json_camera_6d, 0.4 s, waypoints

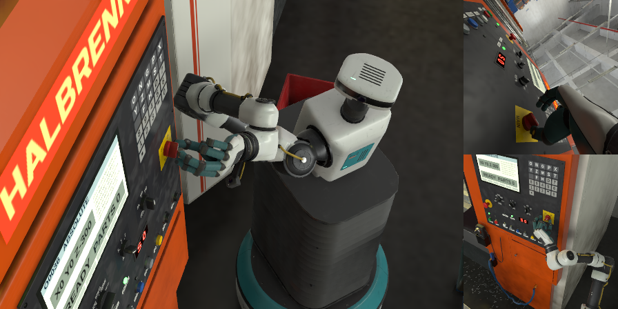R -100 -6 1548, -90 -26 -35, 17 53 -83, 39, tips 15 20 124, 24 74 125, 6 74 125, -9 40 66, -21 39 59. Camera 2704, 0 -61 -79
{"arm": {"position": [-0.100, -0.006, 1.548], "rotation": [-0.401, 0.806, 0.436, 0.172, 0.533, -0.828], "gripper": 0.039, "thumb": [0.015, 0.020, 0.124], "index": [0.024, 0.074, 0.125], "middle": [0.006, 0.074, 0.125], "ring": [-0.009, 0.040, 0.066], "little": [-0.021, 0.039, 0.059]}}

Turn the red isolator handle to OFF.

{"arm": {"position": [-0.098, -0.007, 1.547], "rotation": [-0.401, 0.806, 0.436, 0.172, 0.533, -0.828], "gripper": 0.039, "thumb": [0.015, 0.021, 0.124], "index": [0.024, 0.073, 0.125], "middle": [0.006, 0.074, 0.125], "ring": [-0.009, 0.040, 0.066], "little": [-0.021, 0.039, 0.059]}}
